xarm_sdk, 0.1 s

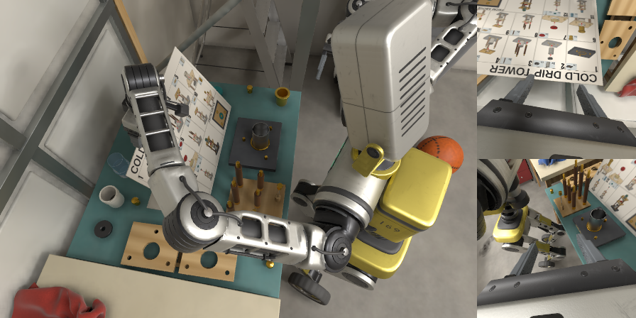R 230 -263 259, -14 78 -61, 99 16 -1, 76. L 556 196 341, 29 6 -95, -22 98 0, 84. Base. Camera 112 405 971, 28 -36 -89, -85 -53 -5
right.set_servo_cartesian([230.1, -262.7, 258.5, -179.2, -52.4, 98.8])
right.set_gripper_position(590)
left.set_servo_cartesian([555.8, 195.5, 340.7, -179.7, 17.4, -167.2])
left.set_gripper_position(649)
base.move(0.0, 0.0, 0.0)

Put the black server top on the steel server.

right.set_servo_cartesian([230.1, -262.6, 258.6, -179.2, -52.4, 98.8])
left.set_servo_cartesian([576.8, 246.8, 327.9, -179.9, 21.2, -164.6])
base.move(-0.3, 0.0, 0.0)
